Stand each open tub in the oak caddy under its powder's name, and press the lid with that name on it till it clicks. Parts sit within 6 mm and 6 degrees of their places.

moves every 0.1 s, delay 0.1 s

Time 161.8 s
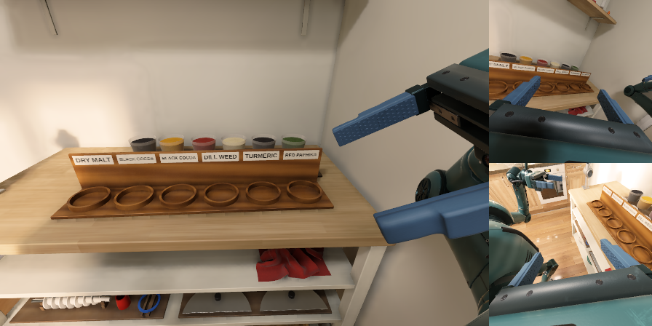C527 R523520290417553518513486598110e586551322 L429526299547506588588487454110e383590225 E479527

hold
R500497500 L500497500
R500490500e500490500 L500490500e500490500
R500482500e500482500 L500482500e501482499
R500478499e500478500 L500477500e501478499
R500478500e500478500 L500478500e500478500
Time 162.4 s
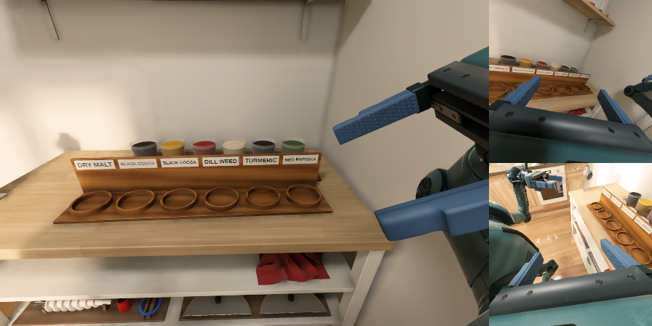C527 R523520290417553519513486598110e586552322 L429526299547506588588487454110e382591225 E479527

R500481500e500481500 L500482500e501481499
R500488500 L500489500e501488499
hold
hold
hold
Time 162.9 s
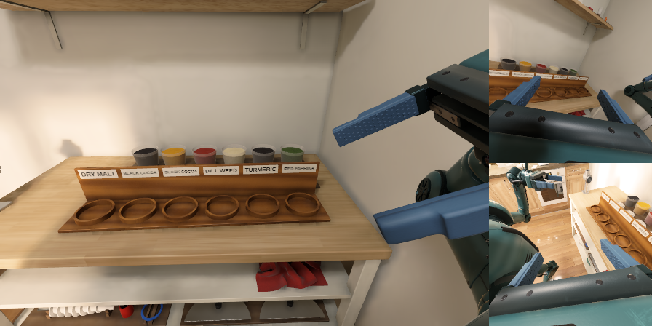C527 R523520290417553518513486598110e586551322 L429526299547507588588487454110e383590225 E479527

hold
R500500500
B502501499
B507505497
B516511494
B526517490
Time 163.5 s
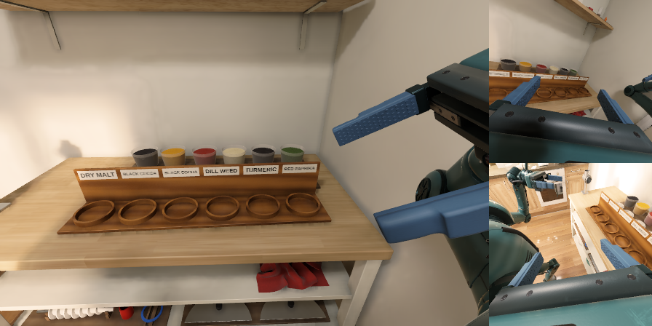C527 R523520290417552519513486598110e587551322 L429526299547506588588488454110e383590224 E479527

B534523487
B540527485
B545530482
B549532481
B551534480
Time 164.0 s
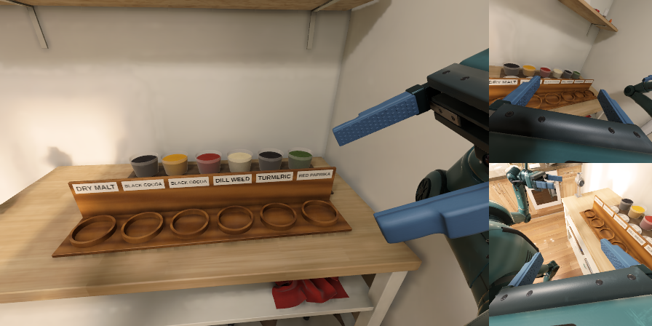C527 R523520290417553519513486598110e588551321 L429526299547506588588487454110e385590222 E479527

B551534480
B550532481
B546530482
L501499500 B542528483
B535524486
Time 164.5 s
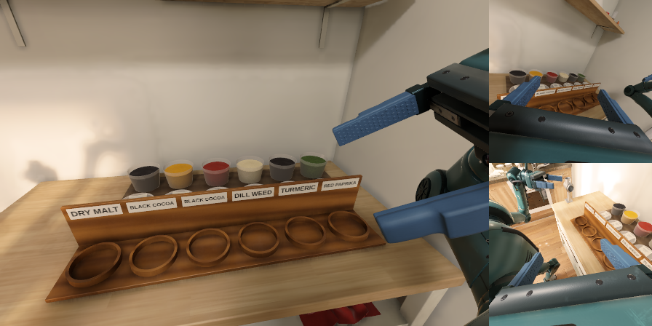C527 R523520290417553518513486598110e588551321 L429526299547507588588487454110e385590222 E479527

B528519489
B520513492
B511507496
hold
hold
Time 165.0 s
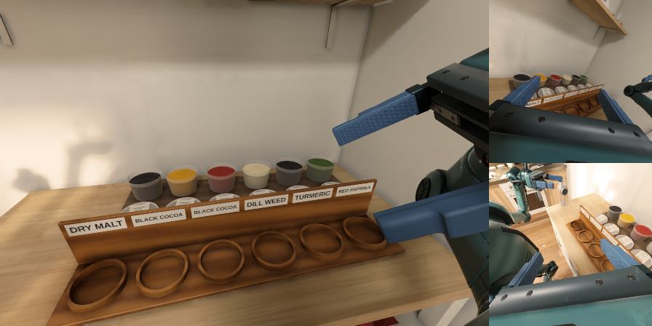C527 R523520290417553518513486598110e587551322 L429526299547507588588487454110e383590225 E479527

hold
hold
hold
E507505
E528521
E554542
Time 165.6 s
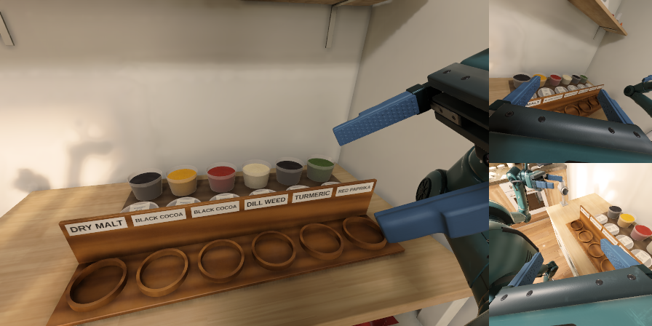C527 R523520290417553519513486598110e587551322 L429526300548506588588487453110e383590226 E479527

E571555
E566551
hold
hold
hold
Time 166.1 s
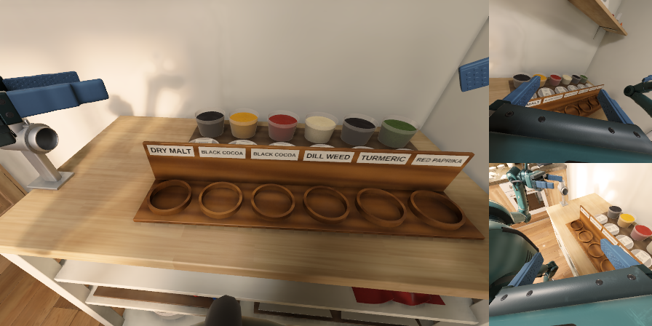C540 R541515282426553543542486590110e611546294 L454521319571506570570487430110e387585262 E497540

hold
hold
hold
hold
L493503501498498502500
L484506502495495504500
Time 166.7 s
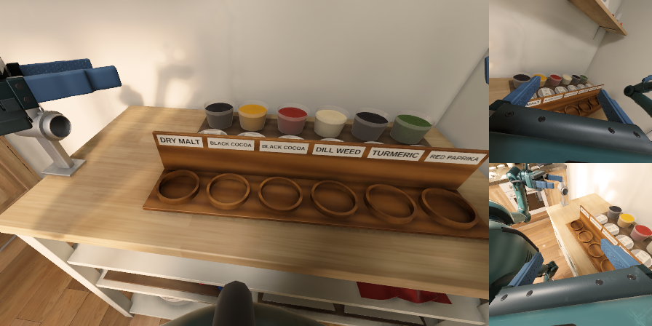C541 R542515282427553544544486589110e612546291 L455521320573507568568487428110e388585265 E498541

L475509503492492505500
L469512505490489507500
L466514505489488508500
L465514504488488509500
L465513504488489508500
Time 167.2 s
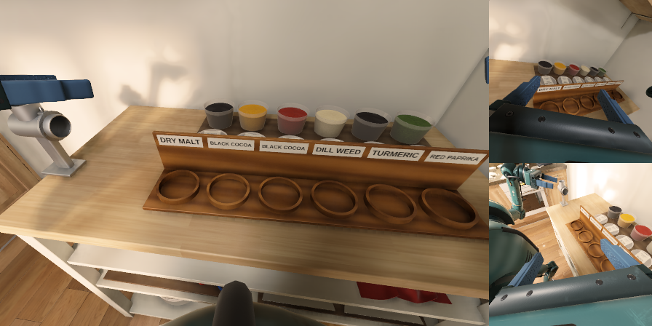C541 R542515282427553544544486589110e612546291 L440527323557527577582486444110e380579259 E498541

L465513504489489508500
L465514504489488509500
L464513504488488509500
L464513503488488508500
L465513503489488508500e491483490
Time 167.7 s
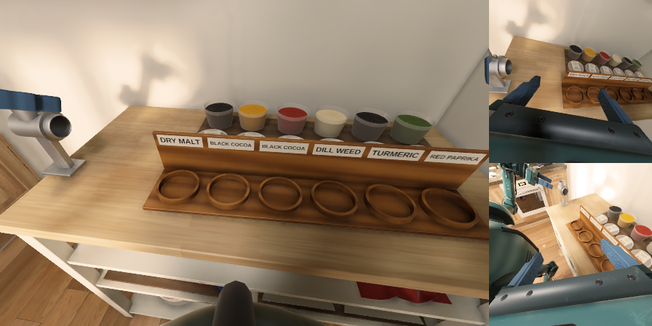C541 R542515282427553544544486589110e612546291 L421534325534552578594490466110e372568251 E498541

L465513502489488509500e492482491
L466512502489489508500
L473509501491491506500
L480507501494494505500
L489504501497496503500
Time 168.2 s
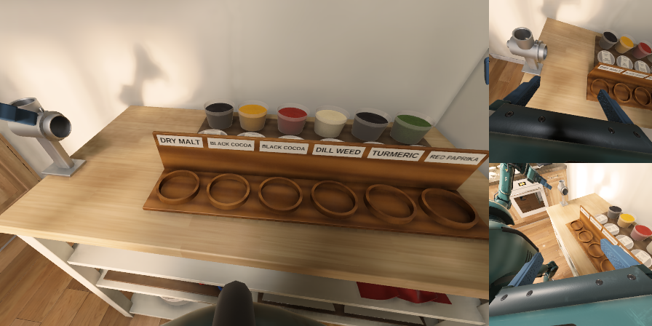C541 R542515282427553544544486589110e612546291 L404541326511569571599499486110e368559246 E498541

hold
hold
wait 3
R500499501
R499498503499501501500
R497496506498502501500
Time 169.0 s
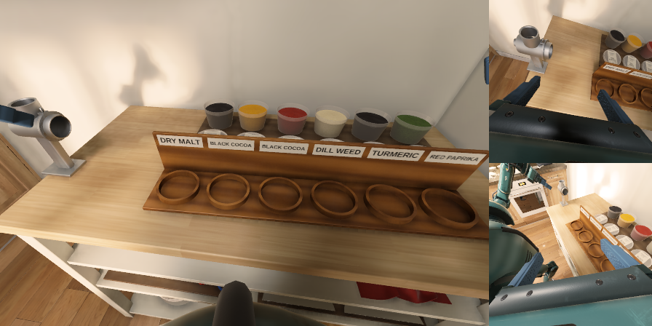C541 R542515282427553544544486589110e612546291 L402541327508571570599500489110e367557245 E498541

R495494510497502501500e503494497
R494493513496503502500e505496496
R494491518495505503500e505495496
R493490523494507504500e506492494
R493491528493508504500e507492493
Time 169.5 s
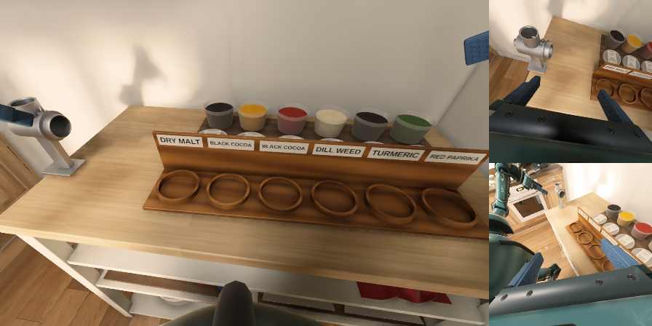C541 R539511288428553545549493587110e613543290 L402541327508571570599500489110e367557245 E498541

R494492534493509504500e507492493
R496494539494511504500e507492493
R499497545494513504500e508492492
R502500550494515504500e509492489 Le500501500
R508504555495517504500e509493488
